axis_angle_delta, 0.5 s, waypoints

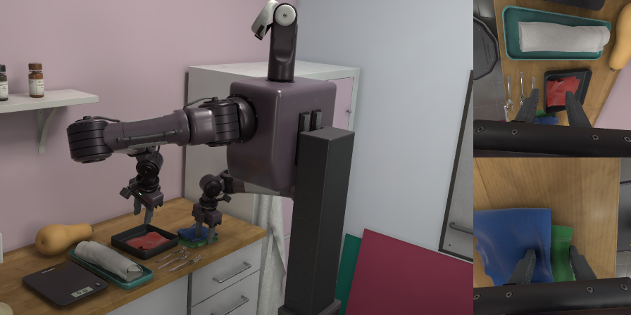R 430 -143 895, 9 0 -100, -99 8 -9, 51. L 415 165 1074, 35 -17 -92, 94 3 35, 40. Base. Camera -739 1156 1708, 60 -75 -27, -77 -64 6

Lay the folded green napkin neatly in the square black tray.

right position: 0.7 -0.2 -0.3; rotation: 0.00 -1.00 0.07 0.8; gripper: 4.5
left position: 0.2 -0.1 -0.1; rotation: 0.50 0.85 -0.15 0.1
base: 0.0 0.0 0.0
